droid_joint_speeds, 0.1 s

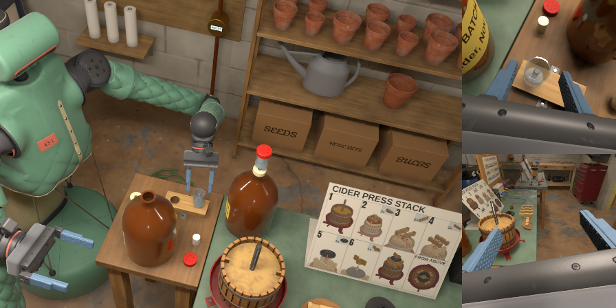R joints 44 30 17 139 -130 95 -2, 621 -378 401, 96 28 -8, 30 -92 24, 110. L joints 43 43 -30 133 -107 85 6, 629 120 108, 33 -59 -73, -87 -49 0, 60. Torso joints 450. Camera 1038 -637 1294, -25 60 -76, 86 49 11

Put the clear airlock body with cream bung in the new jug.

[0.02, 0.01, -0.01, -0.01, 0.00, 0.01, 0.01, 0.00, -0.14, -0.05, -0.03, -0.04, -0.14, -0.05, -0.09, 0.45, -0.009]
